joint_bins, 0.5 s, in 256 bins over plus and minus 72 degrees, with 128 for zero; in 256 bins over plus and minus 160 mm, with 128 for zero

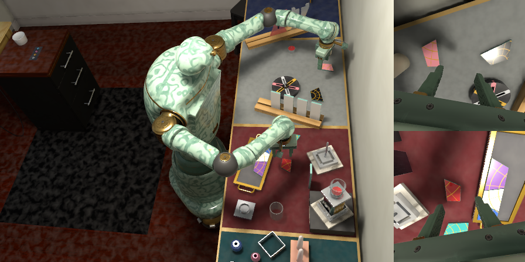R joints 106 20 -100 90 -114 98 -74, 517 -68 109, -1 0 -100, -92 -39 1, 58. L joints 101 63 -91 73 127 -111 34, 536 490 125, -2 0 -100, -20 -98 0, 59. Torso joints 272. Base. Camera 801 -943 1635, -37 46 -81, 89 43 -17

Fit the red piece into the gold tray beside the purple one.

117 121 127 116 123 121 149 135 111 124 130 95 119 148 113 138 128 128 128 128
